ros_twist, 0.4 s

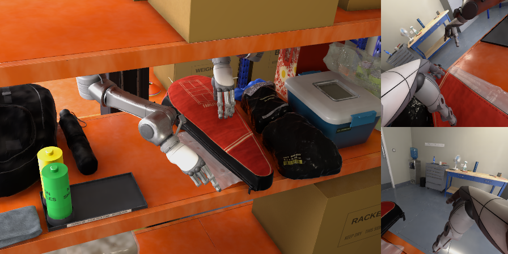R 925 -300 122, 26 47 -85, 97 -13 22, 73, tips 9 -10 133, 16 112 134, 7 47 81, -11 43 72. L 680 -62 187, 0 0 -100, -92 40 0, 104, tips 9 10 133, 25 -112 135, 6 -113 135, -11 -113 131. Base. Camera 1777 -1056 1064, -65 52 -55, 59 80 5

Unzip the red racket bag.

right_twist: {linear: {x: 0.000, y: -0.002, z: -0.001}, angular: {x: 0.00, y: 0.00, z: 0.00}}
right_gripper: {position: 0.073}
right_thumb: {thumb_x: 0.000, thumb_y: 0.000, thumb_z: 0.000}
right_index: {index_x: 0.000, index_y: 0.000, index_z: 0.000}
right_middle: {middle_x: 0.000, middle_y: 0.000, middle_z: 0.000}
right_ring: {ring_x: 0.000, ring_y: 0.000, ring_z: 0.000}
left_twist: {linear: {x: 0.001, y: -0.002, z: 0.000}, angular: {x: 0.00, y: 0.00, z: 0.00}}
left_gripper: {position: 0.104}
left_thumb: {thumb_x: 0.000, thumb_y: 0.000, thumb_z: 0.000}
left_index: {index_x: 0.000, index_y: 0.000, index_z: 0.000}
left_middle: {middle_x: 0.000, middle_y: 0.000, middle_z: 0.000}
left_ring: {ring_x: 0.000, ring_y: 0.000, ring_z: 0.000}
cmd_vel: {linear: {x: -0.013, y: -0.081}, angular: {z: 0.354}}
